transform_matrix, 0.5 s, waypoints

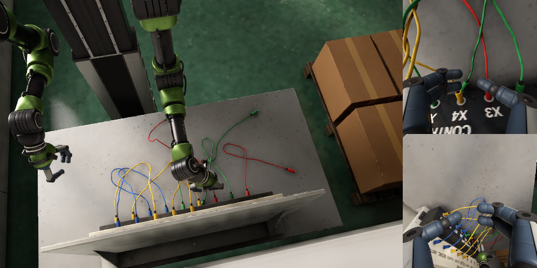R 321 -200 1063, 9 24 -97, -94 34 -1, 24, tips 0 -21 129, 12 20 131, -12 20 130. L 460 286 903, 7 -1 -100, 26 97 0, 24, tips 0 21 129, 12 -20 131, -12 -20 131. Base. Camera 724 216 2153, -37 7 -93, 19 98 0
right matrix: -0.327 -0.940 0.093 0.321 -0.910 0.340 0.238 -0.200 -0.255 -0.006 -0.967 1.063; gripper: 0.024; thumb: 0.000 -0.021 0.129; index: 0.012 0.020 0.131; middle: -0.012 0.020 0.130
left matrix: -0.963 0.261 0.065 0.460 0.261 0.965 -0.015 0.286 -0.067 0.003 -0.998 0.903; gripper: 0.024; thumb: 0.000 0.021 0.129; index: 0.012 -0.020 0.131; middle: -0.012 -0.020 0.131
base: 0.000 0.000 0.000

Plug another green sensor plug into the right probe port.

right matrix: -0.327 -0.940 0.094 0.321 -0.910 0.340 0.238 -0.200 -0.256 -0.008 -0.967 1.063; thumb: 0.000 -0.022 0.129
left matrix: -0.963 0.261 0.070 0.461 0.260 0.965 -0.021 0.286 -0.073 -0.002 -0.997 0.862; gripper: 0.019; thumb: 0.000 0.019 0.129; index: 0.012 -0.018 0.131; middle: -0.012 -0.018 0.130
